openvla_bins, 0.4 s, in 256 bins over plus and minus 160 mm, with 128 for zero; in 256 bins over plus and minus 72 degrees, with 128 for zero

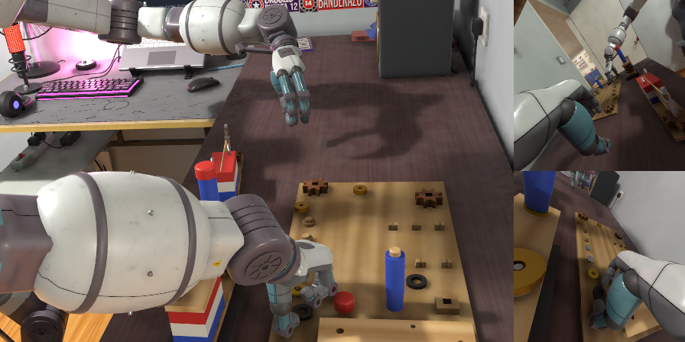R 73 216 931, 12 87 49, 62 -45 64, 19, tips 24 30 133, 25 85 135, 9 54 93. L 82 -120 1378, 17 98 4, -13 -2 99, 60, tips 21 -18 153, 30 -98 154, 6 -99 154. Base. Camera 634, -10 -88 -46

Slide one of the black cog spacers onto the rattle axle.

128 128 128 128 128 128 26 128 131 127 129 123 128 128 128 128 128 128 128 128 128 128 129 128 128 128 128 128 128 128 128 128 128 128 128
